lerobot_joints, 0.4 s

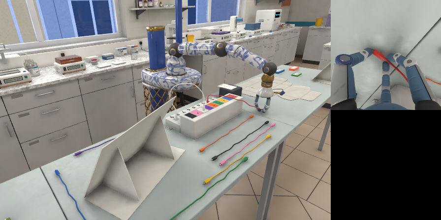R joints -21 81 -41 36 42 72 88, 697 107 17, -1 -2 -100, -1 -100 2, 30, tips 0 -43 147, 11 6 147, -11 7 147. Torso joints 582. Base. Camera 1212 -1096 593, -69 58 -42, 66 75 -4
{"j1.pos": -21.4, "j2.pos": 81.1, "j3.pos": -40.6, "j4.pos": 36.3, "j5.pos": 41.8, "j6.pos": 71.6, "j7.pos": 88.3, "grip.pos": 21, "thumb_x.pos": 0.0, "thumb_y.pos": -42.8, "thumb_z.pos": 147.0, "index_x.pos": 11.1, "index_y.pos": 6.3, "index_z.pos": 146.9, "middle_x.pos": -11.3, "middle_y.pos": 6.6, "middle_z.pos": 146.9, "t1.pos": 581.8, "forward.pos": 0.0, "left.pos": 0.0, "turn_left.pos": 0.0}

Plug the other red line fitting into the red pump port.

{"j1.pos": -21.4, "j2.pos": 81.2, "j3.pos": -40.7, "j4.pos": 36.2, "j5.pos": 41.7, "j6.pos": 71.6, "j7.pos": 88.5, "grip.pos": 16, "thumb_x.pos": 0.0, "thumb_y.pos": -42.5, "thumb_z.pos": 145.4, "index_x.pos": 7.4, "index_y.pos": 3.8, "index_z.pos": 146.5, "middle_x.pos": -7.0, "middle_y.pos": 4.2, "middle_z.pos": 146.5, "t1.pos": 581.8, "forward.pos": 0.0, "left.pos": 0.0, "turn_left.pos": 0.0}
